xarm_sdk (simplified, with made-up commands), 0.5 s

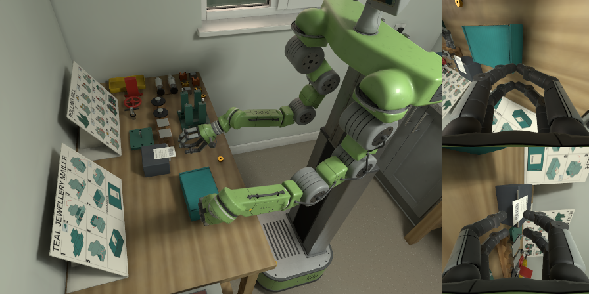R 546 -207 962, 88 -3 -47, 47 -2 88, 27, tips 18 -21 146, 18 21 147, -18 21 146, -18 -21 146. L 533 153 1000, 10 -50 -86, 0 87 -50, 0, tips 18 8 146, 18 -6 146, -18 -7 146, -18 6 146. Base. Camera 665 683 1893, -21 -66 -72, -96 27 4
right.set_servo_cartesian([546.0, -206.5, 962.1, 118.2, -0.1, 88.1])
right.set_gripper_position(179)
right.move_thumb(18.1, -21.4, 146.1)
right.move_index(18.4, 21.1, 146.6)
right.move_middle(-18.4, 20.7, 146.2)
right.move_ring(-18.4, -20.6, 146.2)
left.set_servo_cartesian([532.8, 153.4, 999.8, -149.9, 5.1, -177.2])
left.set_gripper_position(0)
left.move_thumb(18.3, 7.5, 146.1)
left.move_index(18.4, -5.6, 145.9)
left.move_middle(-18.4, -6.6, 145.9)
left.move_ring(-18.4, 6.4, 145.5)
base.move(0.0, 0.0, 0.0)

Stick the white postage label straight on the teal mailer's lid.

right.set_servo_cartesian([589.7, -208.6, 941.6, 118.2, -0.1, 88.1])
right.set_gripper_position(182)
right.move_thumb(18.1, -21.6, 146.2)
right.move_index(18.4, 21.5, 146.7)
right.move_middle(-18.4, 21.1, 146.3)
right.move_ring(-18.4, -21.0, 146.3)
left.set_servo_cartesian([533.4, 153.3, 999.4, -149.9, 5.0, -177.2])
left.move_thumb(18.3, 5.4, 145.2)
left.move_index(18.4, -2.2, 144.3)
left.move_middle(-18.4, -3.3, 144.7)
left.move_ring(-18.4, 3.2, 144.1)
base.move(-0.2, 0.0, 0.0)
